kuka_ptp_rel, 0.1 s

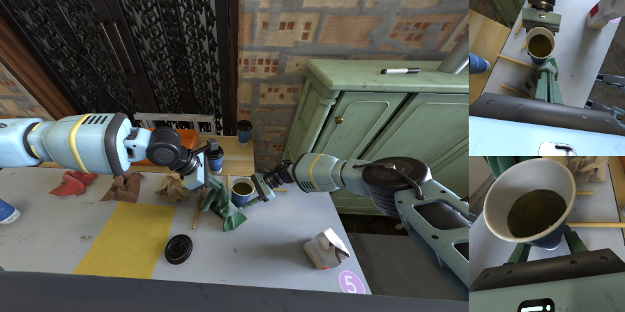R joints 97 16 -127 59 -2 53 60, 494 -10 53, -28 80 -53, 94 34 1, 62. L joints 117 42 -109 116 91 -45 -5, 444 77 210, 11 -49 -87, -98 -22 0, 2. Torso joints 460. Base. Head 3 45. Camera 161 4 629, 71 4 -71, 5 -100 0

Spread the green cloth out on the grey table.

R: GRIP(60.5)
L: GRIP(4.1)
